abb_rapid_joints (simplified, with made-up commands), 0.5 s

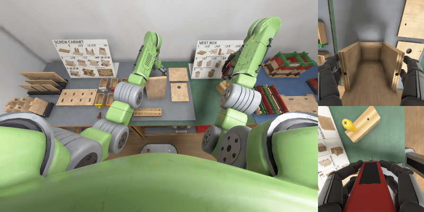R joints 25 18 79 16 120 148 -74, 548 -417 279, 0 -1 -100, -98 18 -1, 34, tips 19 -24 146, 18 26 145, -18 27 146, -18 -23 145. L joints -17 27 53 23 134 129 -114, 614 29 187, 0 0 -100, 9 -100 0, 126, tips 18 79 142, 18 -77 143, -18 -77 143, -18 78 143. Torso joints 804. Base. Head 0 65. Camera 97 -2 788, 42 0 -91, 0 -100 0
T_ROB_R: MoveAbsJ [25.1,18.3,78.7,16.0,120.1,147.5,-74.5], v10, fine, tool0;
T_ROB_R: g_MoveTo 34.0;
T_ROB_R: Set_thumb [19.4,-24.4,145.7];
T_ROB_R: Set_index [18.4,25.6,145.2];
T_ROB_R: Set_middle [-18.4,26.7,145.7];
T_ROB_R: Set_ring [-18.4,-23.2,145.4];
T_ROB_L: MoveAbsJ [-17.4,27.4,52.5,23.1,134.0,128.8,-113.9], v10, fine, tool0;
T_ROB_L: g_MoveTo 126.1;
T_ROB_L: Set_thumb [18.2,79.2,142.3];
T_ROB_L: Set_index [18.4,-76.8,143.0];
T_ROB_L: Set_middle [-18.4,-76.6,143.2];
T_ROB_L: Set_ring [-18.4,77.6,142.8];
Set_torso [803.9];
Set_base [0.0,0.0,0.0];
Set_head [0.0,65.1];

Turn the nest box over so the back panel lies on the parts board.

T_ROB_R: MoveAbsJ [25.1,18.3,78.9,15.9,119.9,147.7,-74.6], v10, fine, tool0;
T_ROB_R: g_MoveTo 19.3;
T_ROB_R: Set_thumb [18.8,15.7,122.9];
T_ROB_R: Set_index [18.4,-26.8,111.4];
T_ROB_R: Set_middle [-18.4,-27.3,110.9];
T_ROB_R: Set_ring [-18.4,26.6,112.2];
T_ROB_L: MoveAbsJ [-17.4,27.1,51.7,23.6,134.6,127.8,-113.2], v20, fine, tool0;
T_ROB_L: Set_thumb [18.2,86.1,139.2];
T_ROB_L: Set_index [18.4,-86.9,138.6];
T_ROB_L: Set_middle [-18.4,-86.6,138.8];
T_ROB_L: Set_ring [-18.4,86.0,139.1];
Set_base [-0.2,-0.2,0.0];
